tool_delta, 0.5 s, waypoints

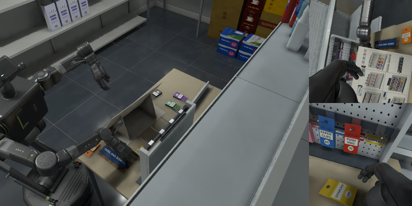R -130 1217 784, 29 91 28, 71 0 -71, 62, tips 15 8 124, 24 86 126, 6 85 125, -10 41 66, -21 39 59. L -282 939 1078, 43 89 18, -26 -7 96, 64, tips 15 -7 124, 24 -86 125, 7 -86 126, -10 -40 66, -21 -39 60. Base. Camera 1279, 0 71 70, 100 0 0

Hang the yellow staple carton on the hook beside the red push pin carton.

R500499549501500500501t500500500i500500500r500500500l500500500 L500501500500500500501t500500500i500500500m500500500r500500500l501500499 B500500500
